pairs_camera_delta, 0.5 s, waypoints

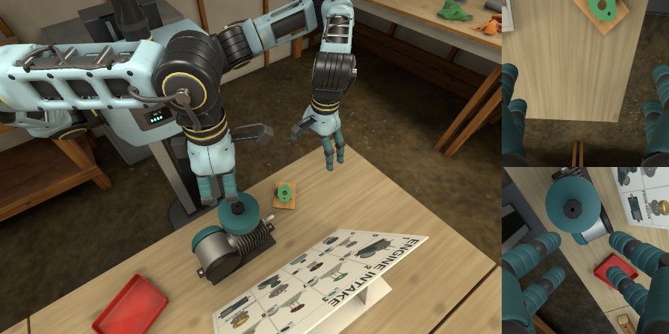R -51 32 447, 6 61 79, 12 78 -61, 40, tips 19 -28 131, 19 28 130, -19 28 130, -19 -28 130. L 171 -52 657, 7 60 80, -59 -62 52, 112, tips 19 66 131, 19 -66 131, -19 -66 131, -19 66 131. Base. Camera 723, -7 -60 -79

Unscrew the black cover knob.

R: position x=+15 y=+16 z=+43 rotation rx=+2.3 ry=+20.5 rz=+26.6 grip=+2 thumb thumb_x=+0 thumb_y=-1 thumb_z=+0 index index_x=+0 index_y=+2 index_z=+0 middle middle_x=+0 middle_y=+2 middle_z=+0 ring ring_x=+0 ring_y=-2 ring_z=+0 | L: position x=-1 y=+5 z=+5 rotation rx=+0.2 ry=+2.0 rz=+2.8 | base forward=+1 left=+0 turn_left=+0.0
